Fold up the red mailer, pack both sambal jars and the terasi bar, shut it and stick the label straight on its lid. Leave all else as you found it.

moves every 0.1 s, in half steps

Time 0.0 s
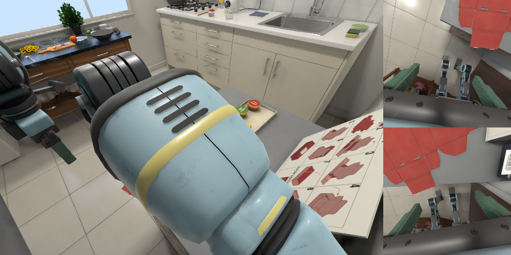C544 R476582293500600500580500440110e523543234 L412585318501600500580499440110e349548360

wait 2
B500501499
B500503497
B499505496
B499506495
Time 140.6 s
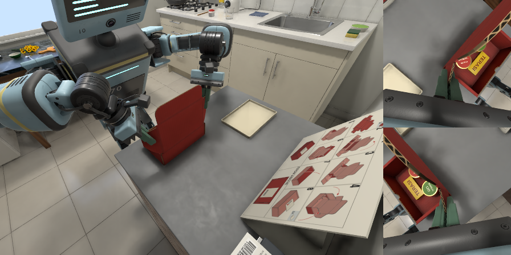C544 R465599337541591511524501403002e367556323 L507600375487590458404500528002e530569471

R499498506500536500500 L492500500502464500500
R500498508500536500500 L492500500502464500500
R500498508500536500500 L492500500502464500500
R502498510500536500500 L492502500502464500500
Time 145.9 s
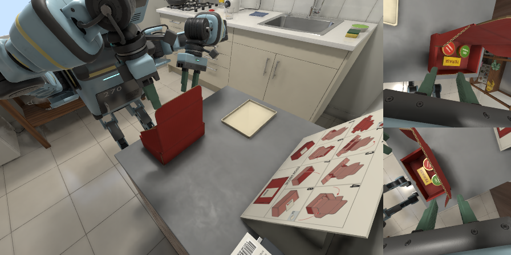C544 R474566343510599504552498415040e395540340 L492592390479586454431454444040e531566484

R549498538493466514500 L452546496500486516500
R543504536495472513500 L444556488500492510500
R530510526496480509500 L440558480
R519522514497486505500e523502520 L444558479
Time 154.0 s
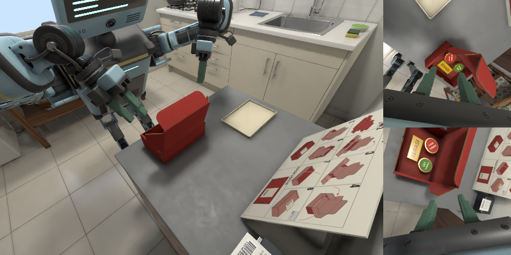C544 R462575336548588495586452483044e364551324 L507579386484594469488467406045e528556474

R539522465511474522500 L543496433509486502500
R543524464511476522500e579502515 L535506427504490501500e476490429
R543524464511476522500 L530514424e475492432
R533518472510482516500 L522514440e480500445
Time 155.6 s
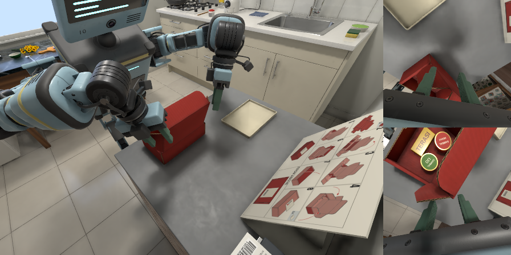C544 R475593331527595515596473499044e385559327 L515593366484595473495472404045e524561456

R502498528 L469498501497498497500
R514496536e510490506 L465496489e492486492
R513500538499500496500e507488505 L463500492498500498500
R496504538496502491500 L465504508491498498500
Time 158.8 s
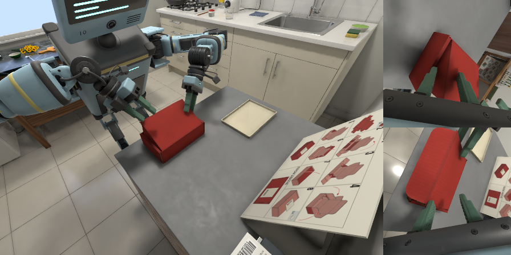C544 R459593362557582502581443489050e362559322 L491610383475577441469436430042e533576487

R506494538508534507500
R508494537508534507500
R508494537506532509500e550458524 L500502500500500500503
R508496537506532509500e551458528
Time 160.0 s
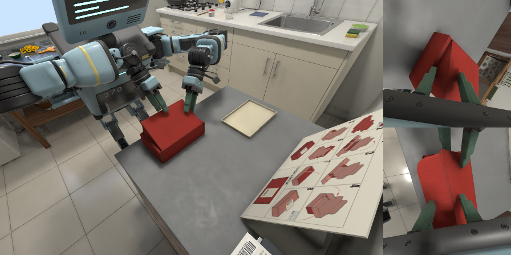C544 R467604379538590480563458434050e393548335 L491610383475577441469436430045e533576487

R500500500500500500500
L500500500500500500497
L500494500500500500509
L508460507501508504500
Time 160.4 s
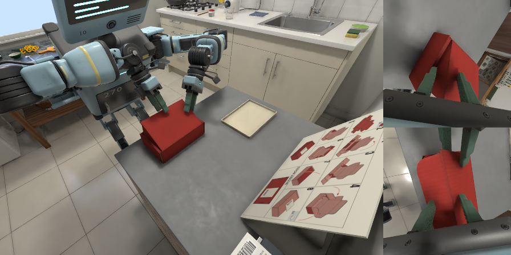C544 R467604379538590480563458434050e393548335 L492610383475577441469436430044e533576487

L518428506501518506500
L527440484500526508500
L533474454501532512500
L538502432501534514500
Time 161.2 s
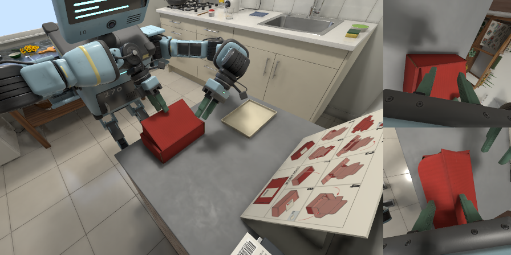C544 R467603379538590480563458434050e393548335 L503604362442570459453430447044e528581460

L468566446499522506500
L456568458499516504500
L455564471501510504500
L462556486500504502500
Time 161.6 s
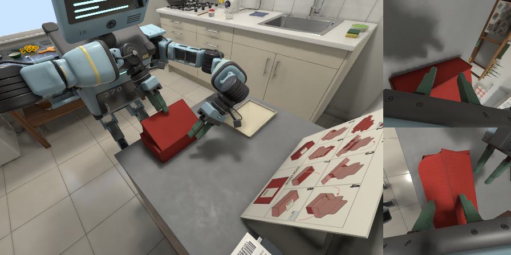C544 R467604379538590480563458434050e393548335 L495618353433568468449428453044e522589447

L471546498
L486526503
hold
hold
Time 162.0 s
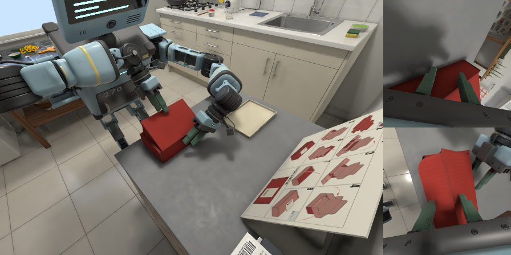C544 R467604379538590480563458434050e393548335 L491624353433567468449428453044e521592447

hold
R509506486 L494498499
R518512471 L490498500
R523518466
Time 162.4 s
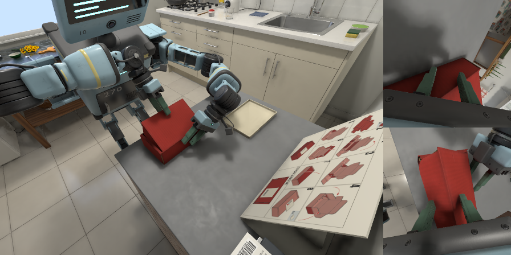C544 R470605376538590480563459434051e393549334 L490624353433567468449428454044e522592447

R522518471
R515512482
hold
hold
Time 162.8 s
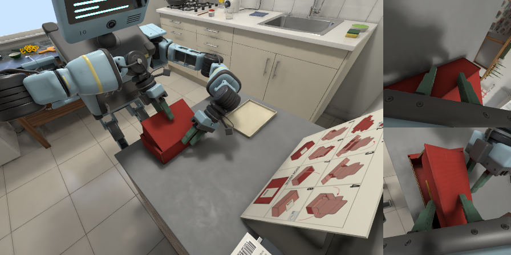C544 R472607373538590480563459434051e393552333 L490624353433567468449428454044e522592448

hold
R498520498503498503500
R496538499508496508500
R494538499516498515500
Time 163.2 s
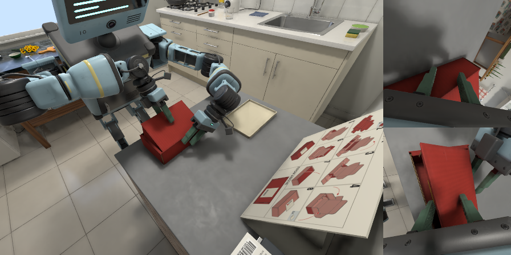C544 R472611373535592484565464433052e393554332 L490624353434567468449428454044e522592448

R492530502521500520497
R493522504524500523500e508518498
R493518504524500525500
R491522506524500527500
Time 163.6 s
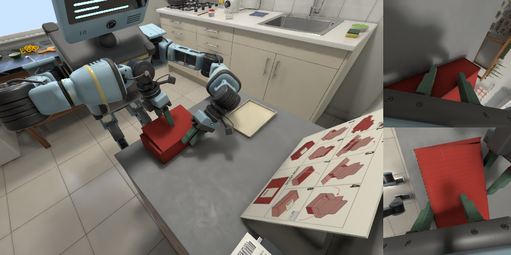C544 R470613374521598499569484430054e395558332 L490624353434567468449428453044e522592448

R490530508526500527497
R488536511526500525500
R490538508524500523500
R493530506516500517500
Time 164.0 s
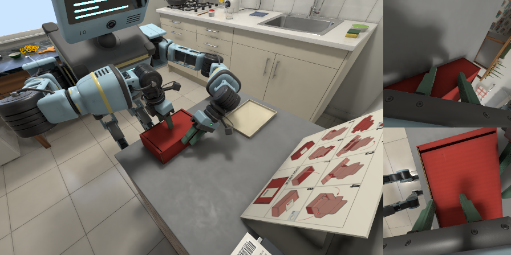C544 R469617375508599512570503429051e397563331 L490624353433567468449428454044e522592448

hold
hold
R485480495505500505479 L512460499e503472497
R474438483503500503500 L525418503500502500500e503452497
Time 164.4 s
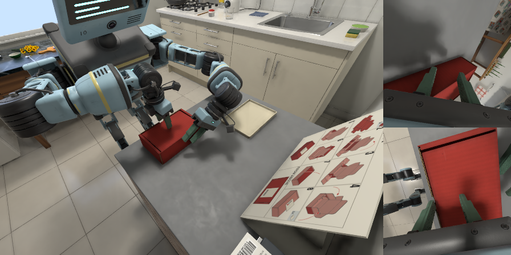C544 R467613374506599513570506429042e396563331 L492618353433567468449428454044e522590447

R462418465495502495500 L529402510497506497500e502448500
R449430456485502487500 L524416517494512493500e501452496
R441452447478502482500 L521442522491518488500
R440470442473502479500e412474481 L516470525488524482500
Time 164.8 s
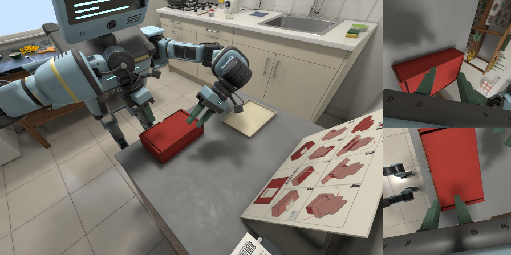C544 R456600364517599500569489428030e382555327 L497603357435571472439430463044e522580447

R442478441471504478500e406480482 L512484528486528481500
R444480441470504476500e407490486 L510492528486528481500
R454482439470502476500 L508494529488526482500
R471484435471502478500 L510494528488526482500
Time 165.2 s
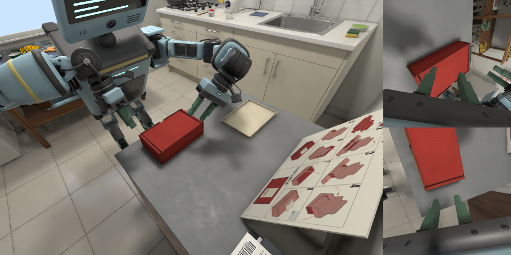C544 R445596351535591478562460433030e362553324 L499600363441577477424437484044e524577450

R501488428471504478500 L510494528486528481500
R528492424471504478500 L511494530486528481500
R555498422473502479500e508510498 L511492530488528482500
R573502424476502483500 L510494528488526482500
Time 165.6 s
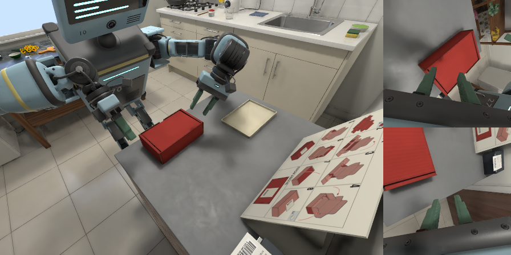C544 R453595334548578460553438442030e357556323 L501599370448583480415448508044e526576454

R584502426476502483500 L508494529487526480500
R586502428478502482500 L508494529487528480500
R585504428477504480500e547516500 L510492528486528483500
R585504428477504480500 L510492528486526483500
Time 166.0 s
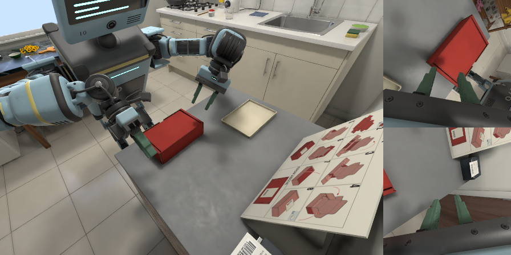C544 R471595318556563447542423453030e366559322 L503597376456588481412463531044e527575459

R585502428478502482500 L511494530487526480500
R585502428478502482500 L508494529487528480500e508490525
R583504429478502482500e557526506 L508494527486528483500e509490531
R583506431478502482500e557528510 L510494528486526483500
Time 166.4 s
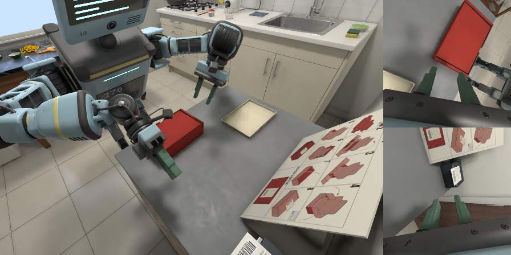C544 R489595302562546437531411466030e378565323 L505596382465591479417480551044e529573465

R583500431477502480500 L510492528487526480500
R583508431478502482500 L511496530488526482500
R583504431477502480500e569538526 L510492528486528483500
R576504438478502482500 L510494526488526482500
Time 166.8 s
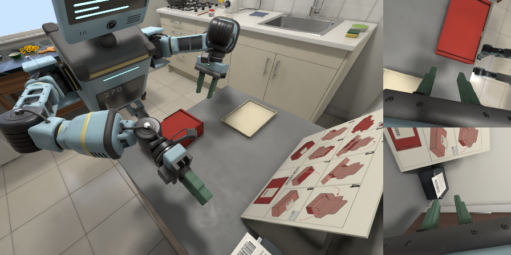C544 R507596287566526430518403481030e392572327 L508595389474593476427497569044e531573472

R547502463 L506496517494514489500
R518502488 L499498506497504497500
R502500500500500498500
R500500502
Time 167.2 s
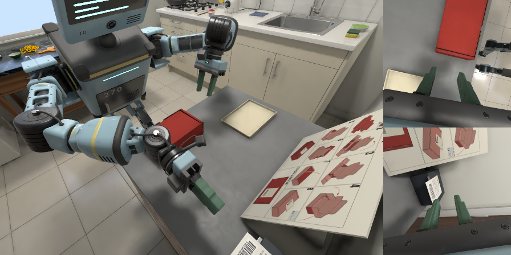C544 R511596284567522429515402484030e399576330 L508594390476594475430501572044e531573475

hold
hold
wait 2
R498500502
hold
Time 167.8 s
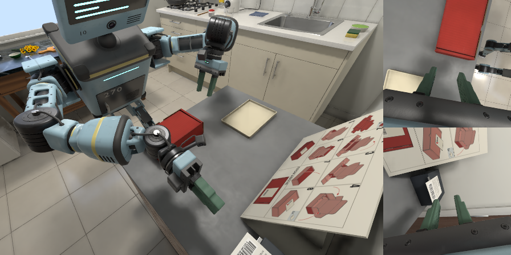C544 R511596284567522429515402484030e398576330 L508594390476594475430501572044e531573474

hold
hold
B501500500
B509499500
B520497500
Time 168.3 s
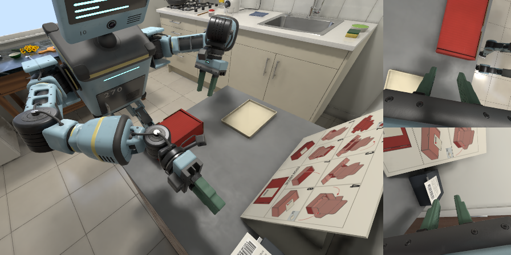C544 R512595283567521429515402485030e399576329 L509594389476594475430501572044e532573473

B527496499
L505504493 B523496499
hold
hold
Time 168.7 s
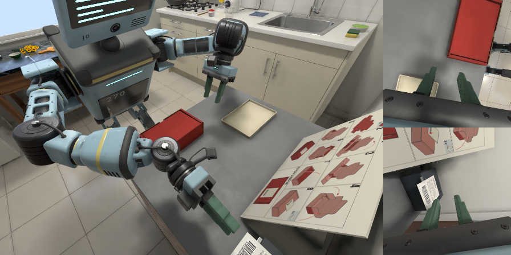C544 R517597274567522429515402484030e404576321 L514595380475594476430501572044e537573465

hold
hold
R503506495500500500500
hold
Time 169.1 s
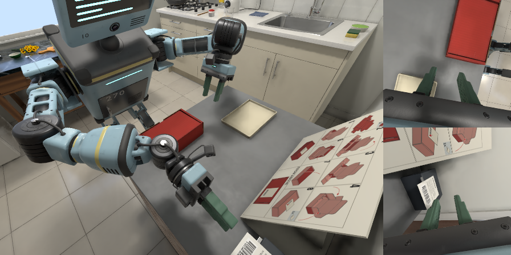C544 R517596275567522429515402484030e404576322 L513594381476594475430501572044e537573466

hold
hold
hold
R502536498
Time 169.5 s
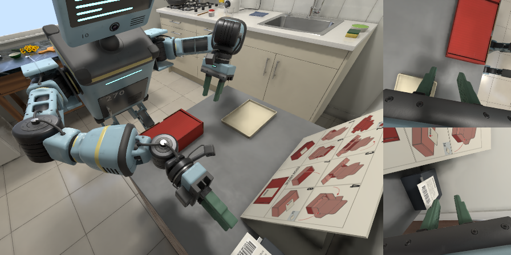C544 R517596276567521429515402485030e404576322 L513594382476594475430501572044e537573466

R503570497
R508580492
R512564487
R515544482
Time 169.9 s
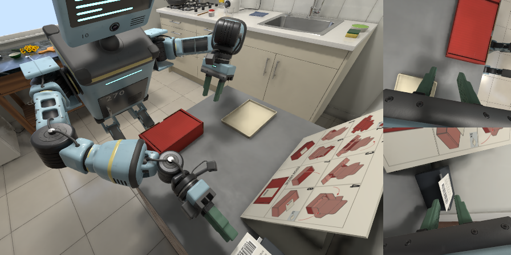C544 R519612273567521429515402484030e406585323 L513594382476594475430501572044e537573466

R520526479
R525512472
R525506472
R515500484
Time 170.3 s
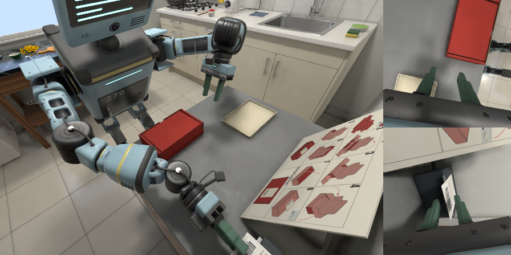C544 R524614268567521429515402484030e414589329 L513594382476594475430501572044e537573466

hold
R500500500
R500500498
hold
R500500500500500500470
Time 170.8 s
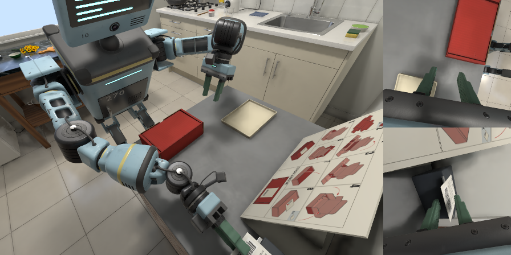C544 R524614268567521429514402484030e415589330 L513594382476594475430501572044e537573466

hold
hold
hold
hold
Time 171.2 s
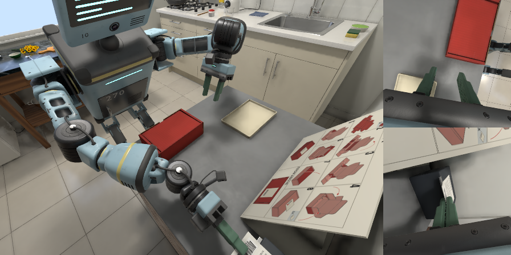C544 R524613268567520429514402485000e415589330 L513594382476594475430501572044e537573466

hold
R498506500
R497490503
R492466508e486464485
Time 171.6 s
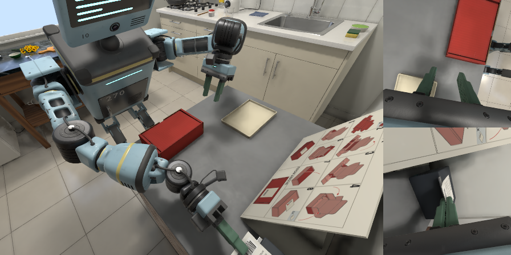C544 R524612268567521429514402484000e415588329 L514594381476594475430501572044e537573466

R483438518e472450475
R480430523
R489458515
hold
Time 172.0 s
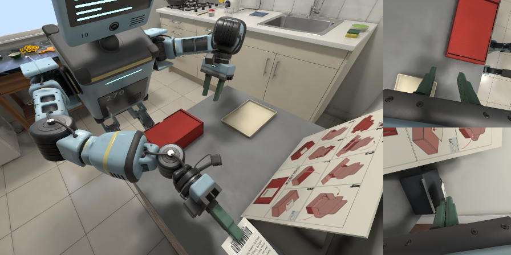C544 R521600272567521429515402484000e409580325 L513594382476594475430501572044e537573466

R500500498
hold
R495498505 L500500498500500500460
R476500530 L502502479500500500460
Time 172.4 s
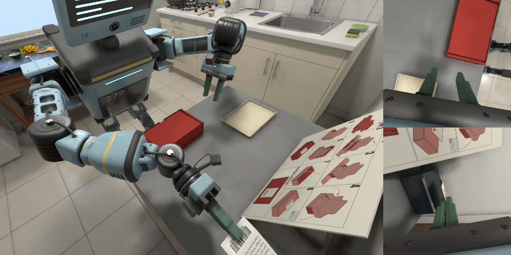C544 R520600273567521429515402484000e408579325 L513594381476594475430501572031e537573466

R453498557 L502506461500500500462
R438498573e435486465 L499508451
R432498581500498500500e436486469 L501506447
R433498584e443490476 L504506446
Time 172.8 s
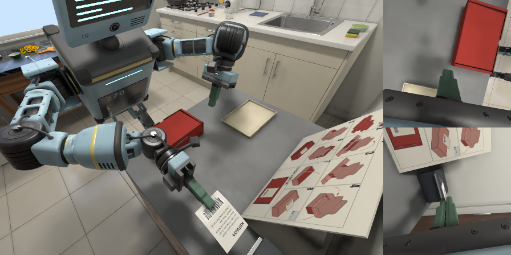C544 R506600289567522429515402485000e395577317 L514596370476594475430501572000e535573457

R433498584e451488482 L504506444
R431498585e456490485 L502508444
R431498585502500500500e465494489 L502508446500502500500
R440502589e480498494 L502508446
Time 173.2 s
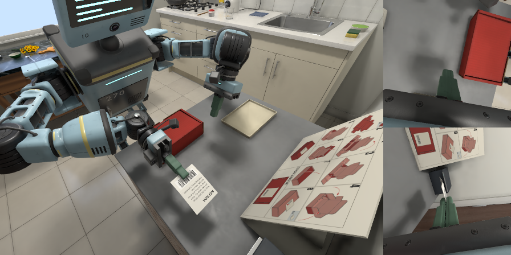C544 R490600308568522430515402484000e385575314 L514597358475594476431500572000e531572446

R453504594500500498500e500498500 L502506446
R481510600e535506509 L502508446
R513516604500500500500e571510523 L504508446
R542520597e592512537 L504510444
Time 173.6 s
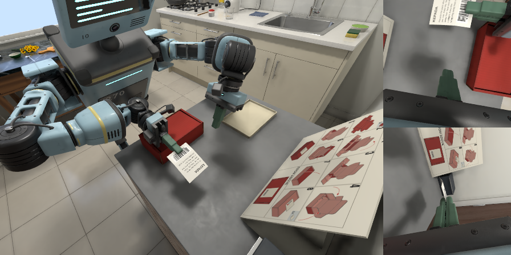C544 R488602329568521430515402484000e392576316 L515599346475594476431500572000e524571434

R562518587e599514548 L502504444498500500500
R550516559 L500508463
R522508524 L501504485
hold
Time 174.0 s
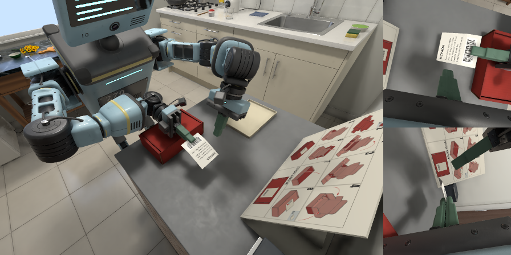C544 R497605339568521430515402485000e407579324 L515600339475594476431500573000e518570426

L500498498
hold
hold
B495500500
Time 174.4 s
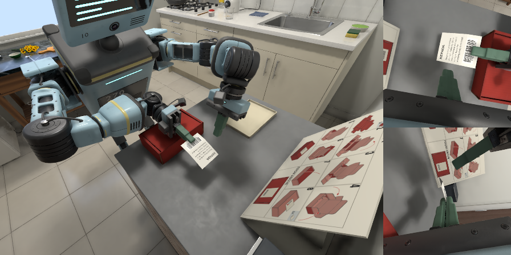C544 R497605339568521430515402484000e406579323 L515600339475594476431501573000e518570426

B483500500
B468499500
B455499500
B446499499
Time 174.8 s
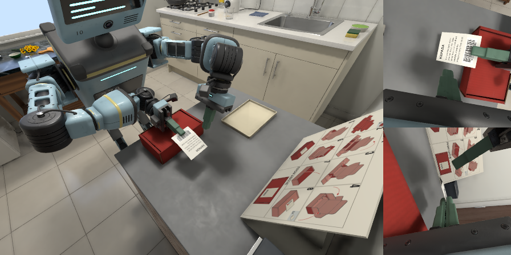C544 R486605350568521430515402484000e398579332 L505600350475594476431501573000e510570435

L498498502 B442499499
B443498499
B448498500
B457499500
